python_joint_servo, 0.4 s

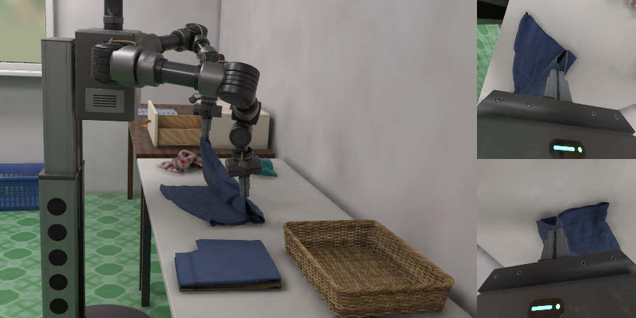R joints 88 25 -116 106 -56 -15 72, 496 -153 115, 13 11 -98, -98 -10 -14, 3. L joints 106 48 -121 131 -62 1 114, 384 277 219, -7 -14 -99, 82 56 -14, 2. Torso joints 801. Base. Camera 246 -1867 666, 12 96 -24, 99 -11 6
right.servo_j([1.535, 0.429, -2.025, 1.844, -0.985, -0.263, 1.250])
right.gripper.move(0.003)
left.servo_j([1.851, 0.844, -2.108, 2.289, -1.075, 0.025, 1.981])
left.gripper.move(0.002)
torso.move(0.801)
base.move(0.000, 0.000, 0.000)

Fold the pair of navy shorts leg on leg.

right.servo_j([1.531, 0.431, -2.026, 1.853, -0.984, -0.272, 1.255])
right.gripper.move(0.004)
left.servo_j([1.839, 0.846, -2.111, 2.303, -1.073, 0.006, 1.972])
